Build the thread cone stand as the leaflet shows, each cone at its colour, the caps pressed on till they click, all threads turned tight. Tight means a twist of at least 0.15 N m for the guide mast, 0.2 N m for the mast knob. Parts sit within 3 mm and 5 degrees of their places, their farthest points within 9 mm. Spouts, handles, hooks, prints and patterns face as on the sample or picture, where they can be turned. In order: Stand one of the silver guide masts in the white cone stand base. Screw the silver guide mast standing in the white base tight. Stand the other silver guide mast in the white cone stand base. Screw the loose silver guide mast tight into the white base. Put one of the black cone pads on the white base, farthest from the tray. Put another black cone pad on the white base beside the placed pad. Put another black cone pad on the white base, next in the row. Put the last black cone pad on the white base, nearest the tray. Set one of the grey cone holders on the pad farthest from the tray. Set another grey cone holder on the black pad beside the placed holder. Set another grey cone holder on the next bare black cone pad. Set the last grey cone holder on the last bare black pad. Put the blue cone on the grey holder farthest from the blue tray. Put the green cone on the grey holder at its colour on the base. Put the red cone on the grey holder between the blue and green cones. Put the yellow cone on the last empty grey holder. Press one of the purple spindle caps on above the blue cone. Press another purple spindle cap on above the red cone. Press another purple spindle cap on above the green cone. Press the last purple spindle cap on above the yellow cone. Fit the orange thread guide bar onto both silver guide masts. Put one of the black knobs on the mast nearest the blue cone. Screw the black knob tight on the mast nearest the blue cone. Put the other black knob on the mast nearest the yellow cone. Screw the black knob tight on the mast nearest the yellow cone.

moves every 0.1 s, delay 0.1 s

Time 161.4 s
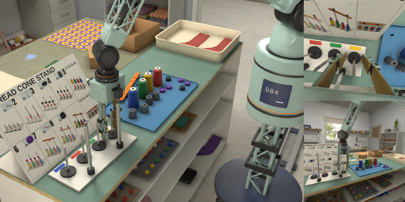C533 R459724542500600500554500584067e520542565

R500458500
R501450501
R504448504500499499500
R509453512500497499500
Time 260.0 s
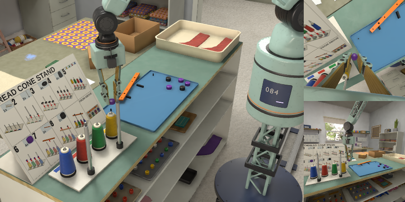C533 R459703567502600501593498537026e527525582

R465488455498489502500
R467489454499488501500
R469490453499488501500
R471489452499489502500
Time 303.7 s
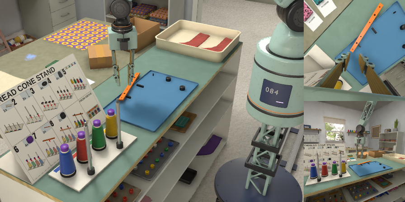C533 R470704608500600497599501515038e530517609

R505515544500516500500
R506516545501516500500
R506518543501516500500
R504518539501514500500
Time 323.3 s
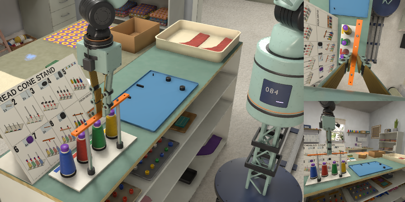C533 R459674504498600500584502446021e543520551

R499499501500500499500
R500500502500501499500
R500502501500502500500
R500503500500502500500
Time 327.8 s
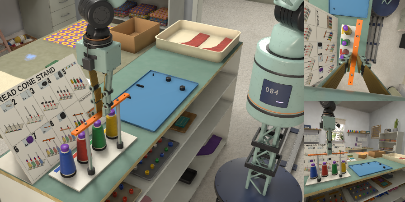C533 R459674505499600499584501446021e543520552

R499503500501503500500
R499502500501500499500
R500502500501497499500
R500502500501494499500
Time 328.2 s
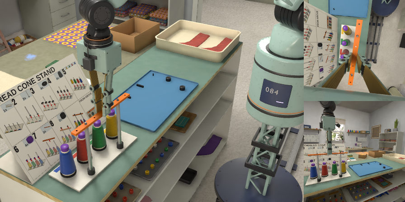C533 R459674505498600499584501446021e543520552

R500502500501494500500
hold
R500503500501500499500
R500503500500505499500
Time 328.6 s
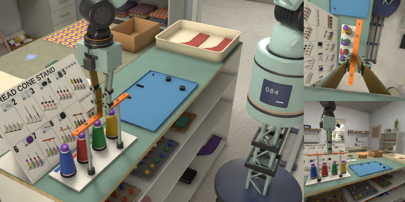C533 R459674505498600500585501447021e543520552

R500502500501507499500
R500502500501505499500
hold
R501502501
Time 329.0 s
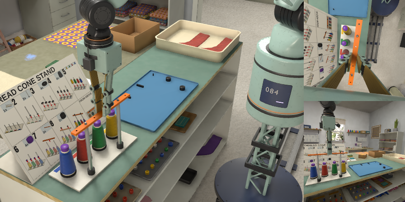C533 R459674505498600500583501445021e543520552

hold
R501503502
R501502503
R503503503
R503502504
R504503504500503499500
R503503503500498499500
R501503502500493499500
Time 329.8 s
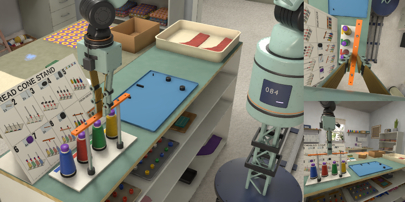C533 R459674505498600500583501445021e544520552

R501503501501490499500
hold
hold
R500503502501493499515
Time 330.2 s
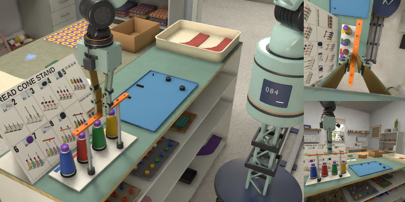C533 R459674505498600499585501448021e543520552

hold
hold
hold
hold
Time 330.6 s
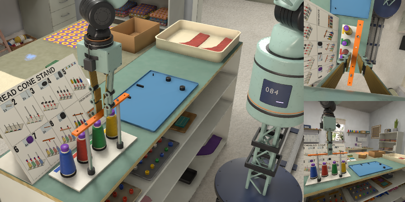C533 R459675505499600500587501450035e543520552

hold
hold
hold
R502492502500499499500
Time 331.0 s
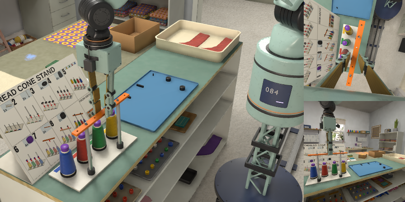C533 R459675505499600500588501453036e543521551

R504485505500498499500
R509480515500495499500
R516482525500492500500
R522486537500489500500
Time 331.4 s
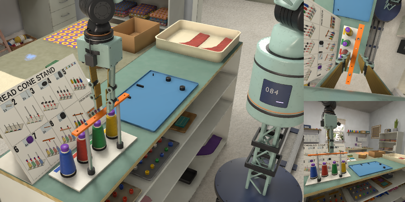C533 R460671507500600500589500455036e545517554

R528491545500486499500
R529498548500485499500
R529502548501485499500
R530505548501485499500
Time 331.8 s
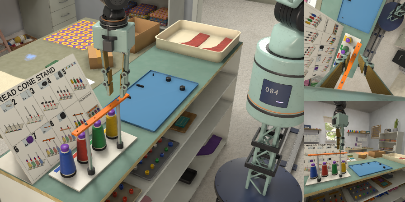C533 R471667525499600499596501474036e553505565

R529507548502484498500
R529509548502484498500
R529509547502485498500
R529510547501485499500
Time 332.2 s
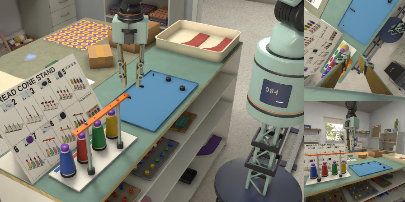C533 R483669545499600499600501496036e558497575

R529510548501485499500
R529510547502485499500
R529510547502485499500
R529510547502485498500
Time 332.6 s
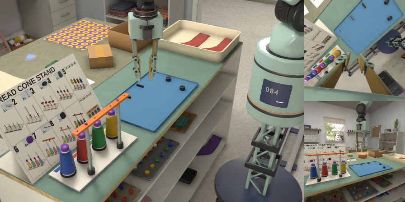C533 R494673562499600498599502516036e562492585

R529511548502485498500
R528511547502485499500
R529510546502485499500
R529511546502485499500
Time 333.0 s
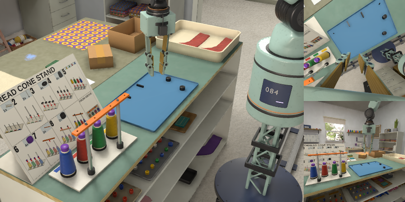C533 R508678584499600498592501540036e563489596

R528513547502485499500
R528515547502485499500
R528516546502485499500
R527519544502485499500
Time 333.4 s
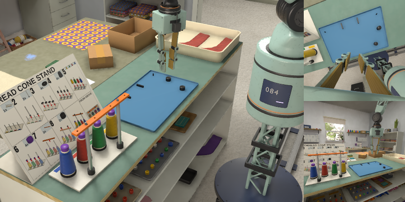C533 R520683604499600498581502559036e563488608

R526522543502486499500
R525527542502487499500
R524532540501488499500
R522538535501489499500
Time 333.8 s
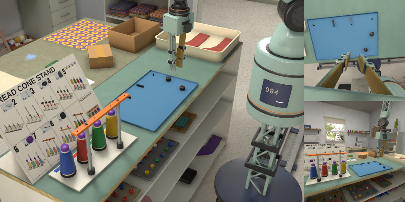C533 R531692622499600499566501575036e558492621

R518542530501490499500
R514543521501492500500
R508540514500495500500
R503531508
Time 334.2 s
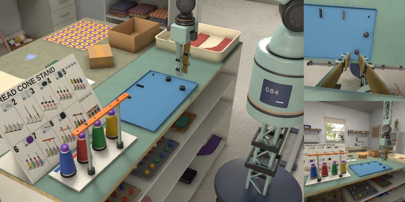C533 R539708634500600499555501583036e543506634

R501523502501499500500
R501514500
R500507500
hold
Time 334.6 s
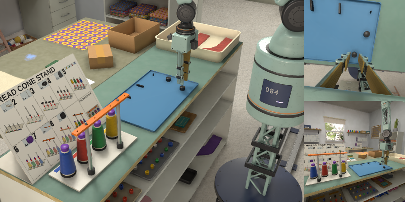C533 R540719637500600499553500585036e534516639

hold
R500500500
hold
R500502500
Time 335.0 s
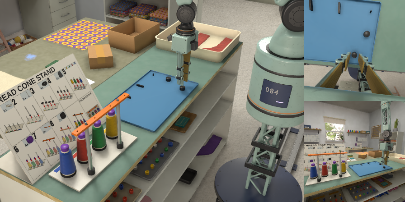C533 R540719637500600500553500585036e533517638

R501509499
R501516499
R501519499
R500516500
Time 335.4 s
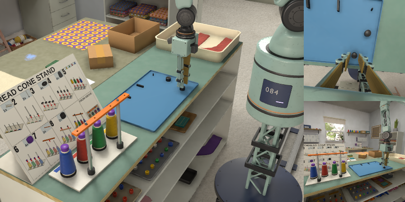C533 R540724636500600500553500585036e530520639

R500511500
R500507500
hold
hold
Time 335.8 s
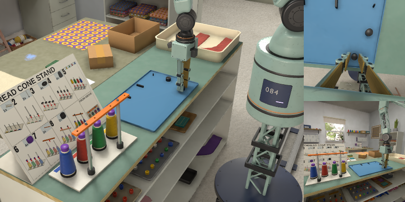C533 R540728636500600500553500585036e525526640

hold
R500500500500501500484
hold
hold
hold
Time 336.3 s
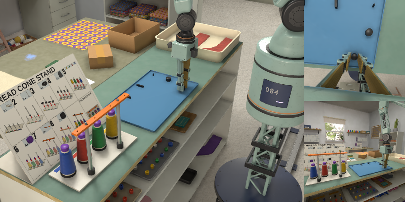C533 R540728636500600500554500584029e525526640

hold
hold
R500500500500500500490
hold
hold
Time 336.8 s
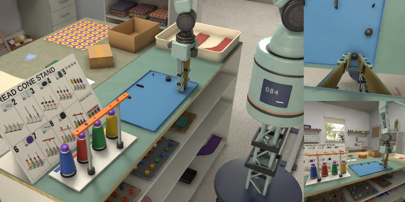C533 R540728636500600500554500584027e525526640

hold
hold
R499490499500499500500
R496480496
R489470490500498500500
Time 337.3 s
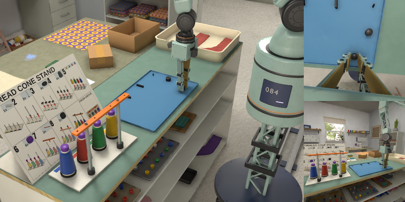C533 R540727636500600500554500584027e526525639

R481466484500497500500
R473466477500495500500
R468468471500494500500
R464472468500493500500
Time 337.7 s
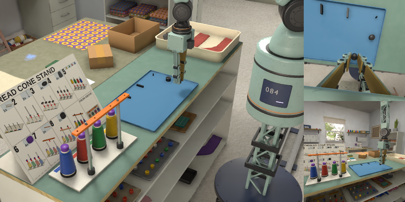C533 R533713630500600500550500587027e537511629

R463475467500493500500
R462479465500493501500
R461481463499493501500
R461482462499493501500
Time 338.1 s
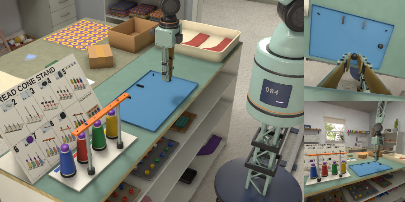C533 R518702617500600501541499591027e544503615

R461483462498493501500
R461485461498493501500
R462485462498493501500
R463485461499493501500
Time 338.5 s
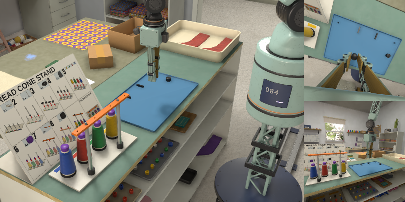C533 R501695601501600501532498595027e546501603

R463485460499493501500
R463486459498492501500
R464486459498492501500
R466485459498493501500
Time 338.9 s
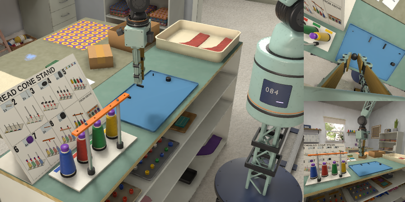C533 R486688584501600502521498598027e546503594

R467485457499493502500
R469486457499493502500
R470486455499493501500
R471485454498493501500
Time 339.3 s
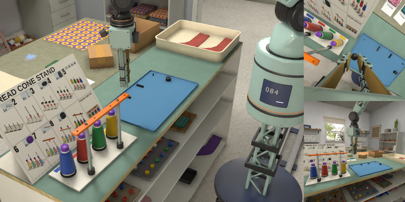C533 R472682567501600502511498599027e544506584

R473485454498493501500
R475486453499493501500
R477486451499492501500
R478486450499492501500
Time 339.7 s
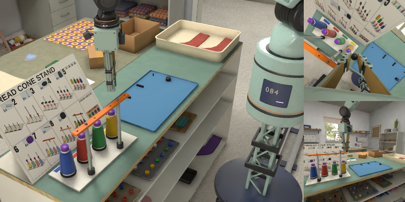C533 R461675547501600501501499600027e542511574

R481486450498493501500
R483486449498493501500
R485487448499493501500
R487488447499493501500
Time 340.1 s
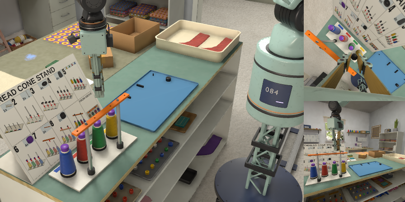C533 R453669526501600501490499599027e540517564

R489489446499493501500
R493491446498492501500
R495494446498493501500
R497500454499494501500
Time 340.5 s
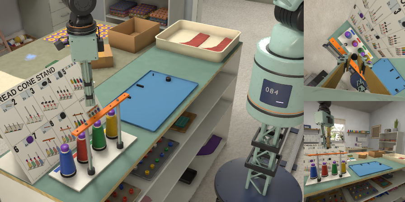C533 R448664503501600501479499598027e539524552

R498504463499495501500
R499507478
R499508489498498501500
R500507497
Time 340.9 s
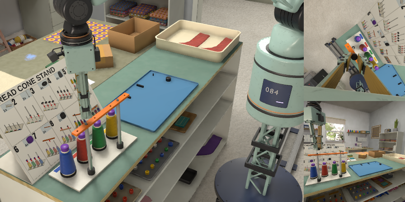C533 R447665487500600502472498596027e539531542

R500505499499500500500
hold
hold
hold
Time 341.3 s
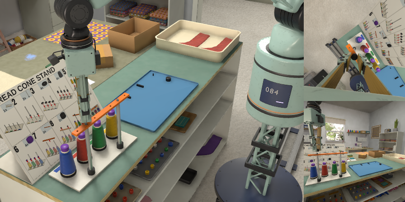C533 R447667486500600500471500596027e538532542

R500503501
R499506501
R499507501
R500506500
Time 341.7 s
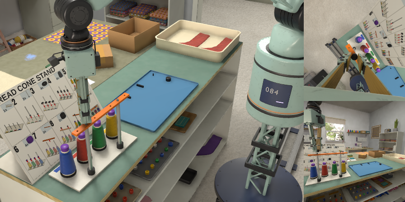C533 R447669487500600500472500596027e538532542

R500504500
R500504500
R500503500
R500502500
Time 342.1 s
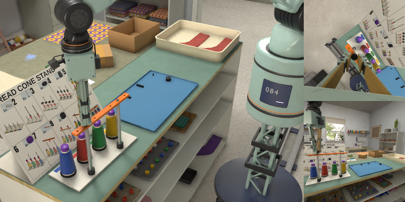C533 R447670487500600500472500596027e537533542

R500501500
R500501500
hold
hold
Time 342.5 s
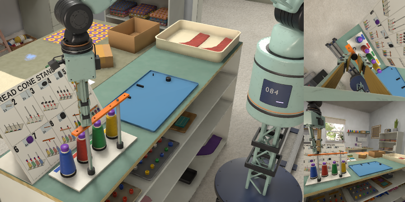C533 R447671486500600500472500596027e537534542

R500502501500517500500
R500502501500534500500
R500502500501542500500
R500502500501543500500
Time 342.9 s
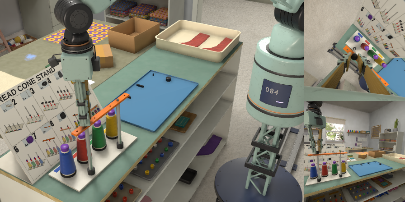C533 R447671486500600499502501600027e537533542

R500502500501543500500
R500502501500543500500
R500502501501543500500
R500502501501543500500
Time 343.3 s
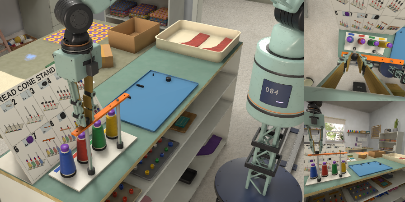C533 R447671486500600499560501580027e537533542

R500502500501542500500
R500502501500542500500
R500502501500543500500
R500502501500543500500
